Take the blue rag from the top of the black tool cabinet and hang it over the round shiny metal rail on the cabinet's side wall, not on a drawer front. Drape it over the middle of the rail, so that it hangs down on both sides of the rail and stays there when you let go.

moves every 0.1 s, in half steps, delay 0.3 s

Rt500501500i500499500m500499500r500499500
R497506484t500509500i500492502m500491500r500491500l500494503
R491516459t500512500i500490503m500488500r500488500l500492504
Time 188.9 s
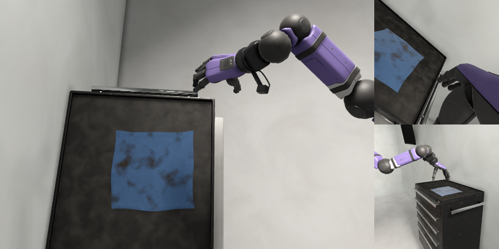C568 R534760381500600500400500503093t515490622i521603619m504605623r487605619l472601598e624733362

R483530430500498498500t500511500m500488500r500489500l500493504
R479536412t500511500i500491502m500488500r500490500l501494503
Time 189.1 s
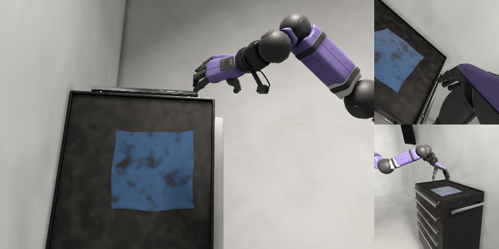C568 R534760380500600500400500503093t515493622i521601620m504602623r487602620l472600599e624733362

R477540403500498498500t500511500i500490501m500488500r500489500l501493503
R478542398t500510500i500489501m500488500r500490500l501491503
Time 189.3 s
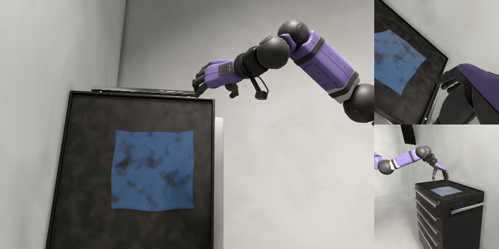C568 R532763374500600500400500503078t515501622i521594622m504594623r488594620l472594602e624736358

R477542401502498500500t500507500i500488500m500493500r500490500l500490503
R476542399502496500500t500505500i500495500m500495500r500496500l500491502
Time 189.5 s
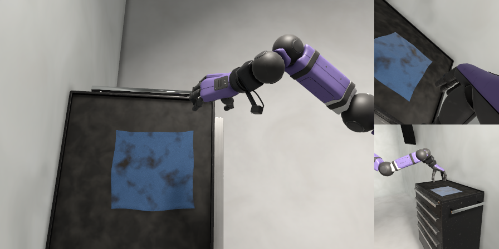C568 R530767364501600500400501502064t515508622i521588623m504586623r488587620l472591604e624740352

R476542399t500505500i500496500m500496500r500495500l500496501
R477542401500498498500t500498500m500499500l500497501
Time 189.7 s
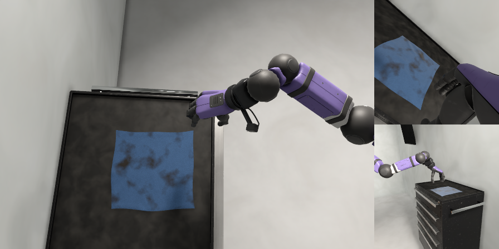C568 R527771354501600500400501502052t515513622i521581623m504580623r488581620l472584606e624744345

R478542398500498498500t501505498i500492499m500495499
R476540399t500501500i500498500m500499500
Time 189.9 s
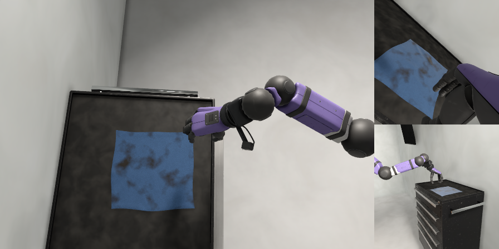C568 R524776344502600500400502500047t515516622i521579623m504578623r488579620l472580607e625748338

R477540403500498500500t500503500
R478540409t500508499i500497500m500498500
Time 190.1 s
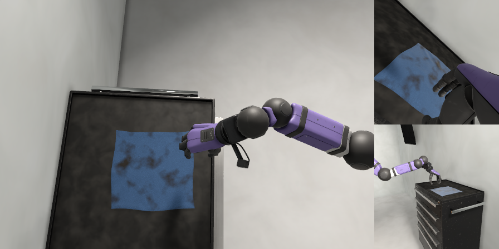C568 R522780333503600500400503500045t515516622i521576623m504576623r488577620l472579607e626750331

R480532427t500501500i500501500m500501500
R486522444
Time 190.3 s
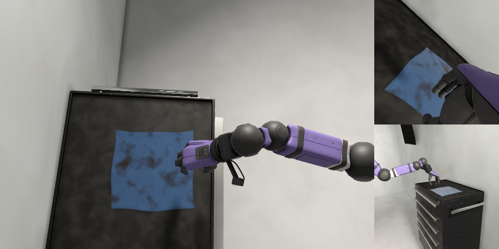C568 R520784323504600500400504499042t515518622i521575623m504575623r488576620l472578607e626751324

R492510471
R497504488500498500500
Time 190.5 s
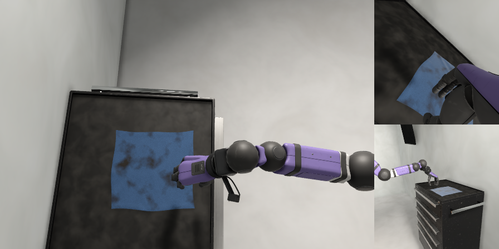C568 R518788315504600500400504498036t515522621i521573623m504574623r488576620l472578607e625751318

hold
R500500502500500500500
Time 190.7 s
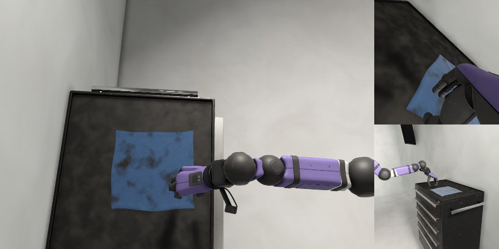C568 R516789311503600500400503499041t515520622i521576623m504576623r488576620l472578607e625751316

hold
hold
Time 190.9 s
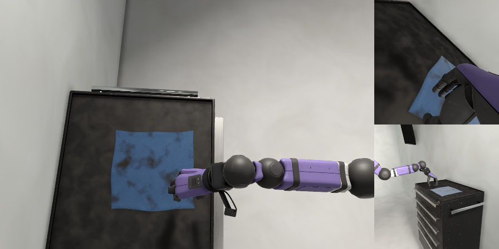C568 R517789311504600500400504498041t515519622i521576623m504576623r488576620l472578607e625751316

R498516498
R498530498
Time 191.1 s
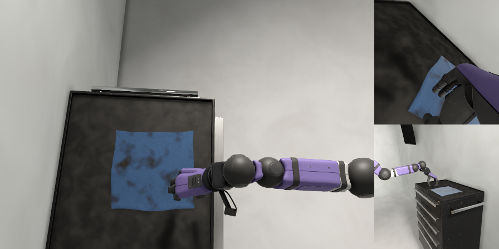C568 R517789311503600500400503498041t515519622i521576623m504576623r488576620l472578607e625751316

R497542497
R498542498500502500500
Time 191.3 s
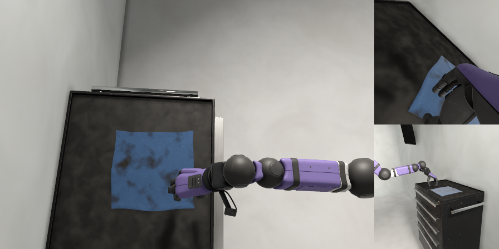C568 R516790311503600500400503498041t515519622i521576623m504576623r488576620l472578607e625751316

R498536498
R500528500
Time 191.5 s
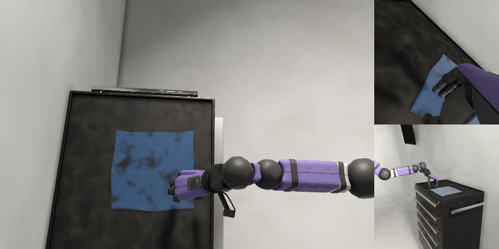C568 R516794311504600500400504498042t515519622i521576623m504576623r488576620l472578607e625751316

R500518500
R500512500
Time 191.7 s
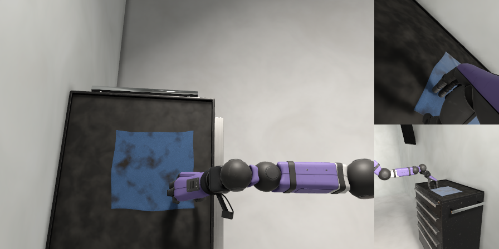C568 R516798310504600500400504499042t515519622i521576623m504576623r488576620l472578607e625751316

hold
hold
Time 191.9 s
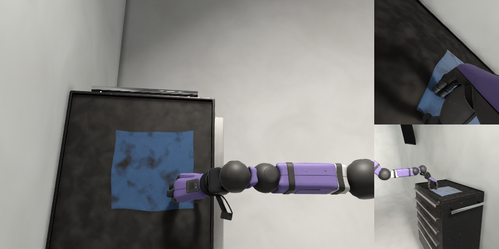C568 R515799310503600500400503499041t515519622i521576623m504575622r488576620l472578607e625751316

Rm500503501
Rm500504501
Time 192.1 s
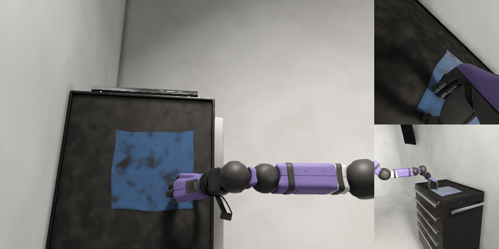C568 R515800310502600500400502499040t515519622i521575623m504574622r488576620l472578607e625751316

Ri500502500m500504502
Rt500505500i500496500m500498501r500494500l500495501
Rm500497501
Rt500505500i500496500m500497501r500494500l500494500
Rt500504500i500496500m500496500r500494500l500496500
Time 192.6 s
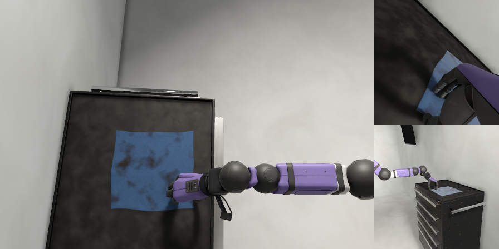C568 R515800310502600500400502499040t515519622i521575623m504574622r488576620l472578607e625751315

Rt500504500i500496500m500496500r500493500l500496500
Rt500504500i500496500r500493500l500493500
